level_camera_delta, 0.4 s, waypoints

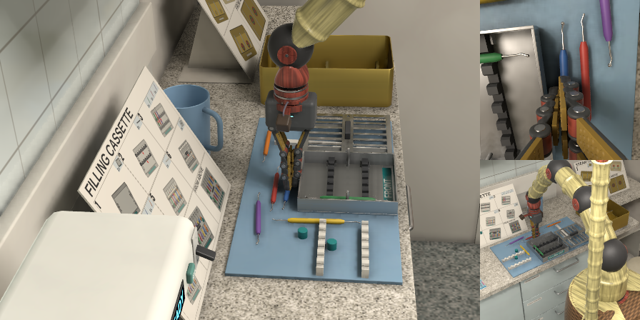R 68 849 1321, 0 100 0, -98 0 18, 0. Camera 884, -2 52 85, 100 4 0

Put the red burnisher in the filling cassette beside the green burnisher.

R485488499500495500512
